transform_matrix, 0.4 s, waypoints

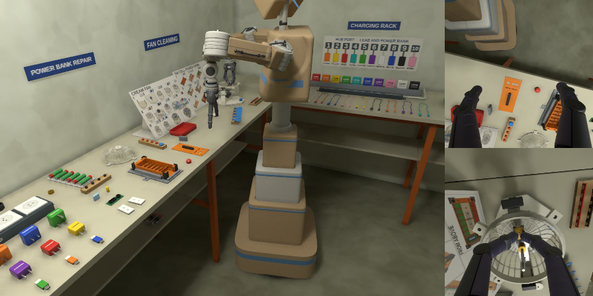R 389 -602 981, 0 0 -100, -91 41 0, 3, tips 0 -9 145, 0 10 146. L 314 278 1049, 1 0 -100, 0 100 0, 126, tips 0 75 146, 0 -74 147. Base. Camera -4 1596 1587, 19 -87 -46, -98 -19 -4
right matrix: -0.415 -0.910 -0.001 0.389 -0.910 0.415 0.004 -0.602 -0.004 0.002 -1.000 0.981; gripper: 0.003; thumb: 0.000 -0.009 0.145; index: 0.000 0.010 0.146
left matrix: -1.000 0.001 0.006 0.314 0.001 1.000 -0.004 0.278 -0.006 -0.004 -1.000 1.049; gripper: 0.126; thumb: 0.000 0.075 0.146; index: 0.000 -0.074 0.147
base: 0.000 0.000 0.000

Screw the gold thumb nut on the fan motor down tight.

right matrix: -0.958 -0.287 -0.006 0.389 -0.287 0.958 0.003 -0.603 0.005 0.005 -1.000 0.979; gripper: 0.005; thumb: 0.000 -0.012 0.146; index: 0.000 0.010 0.147
left matrix: -1.000 0.001 0.006 0.315 0.001 1.000 -0.004 0.277 -0.006 -0.004 -1.000 1.049
base: 0.000 0.000 -0.001
